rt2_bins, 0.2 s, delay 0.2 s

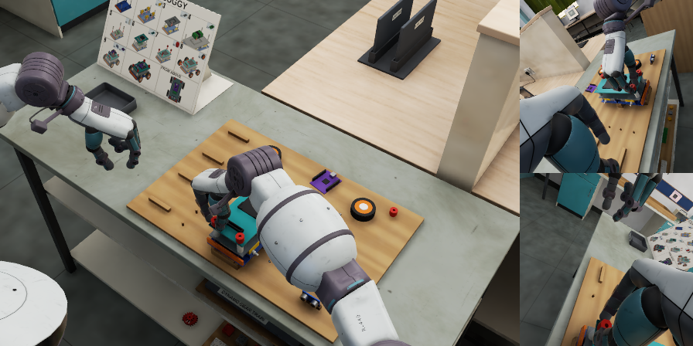R 702 46 890, -2 -1 -100, 18 98 -1, 5, tips 23 37 154, 25 71 156, 9 55 87. L 641 263 983, 0 -1 -100, -70 72 0, 13, tips 22 -34 153, 23 -81 155, 9 -55 93. Base. Camera 111 -545 1905, 54 42 -72, 61 -79 0

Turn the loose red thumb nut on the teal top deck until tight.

0 128 128 128 128 128 128 229 126 125 129 128 130 128 128 128 128 128 128 128 128 128 128 226 128 128 128 128 128 128 128 128 128 128 128 128
